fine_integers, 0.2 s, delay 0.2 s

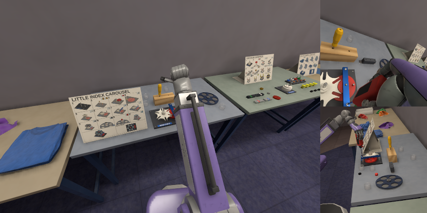R 574 5 238, -1 1 -100, 86 -51 -1, 36, tips 15 18 122, 20 68 123, 4 69 123, -13 69 120, -28 64 108. Base. Camera 38 165 644, 74 -6 -67, -8 -100 0
57407,480,23814,-27203,-15403,41,3585,1478,1763,12202,2032,6830,12330,359,6867,12283,-1311,6863,11952,-2792,6364,10762,0,0,0

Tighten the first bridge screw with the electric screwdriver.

57331,453,23450,-27233,-15262,160,2121,1792,5551,10800,1995,4370,11624,420,5633,11865,-1266,6417,11859,-2786,6358,10761,-3,0,0
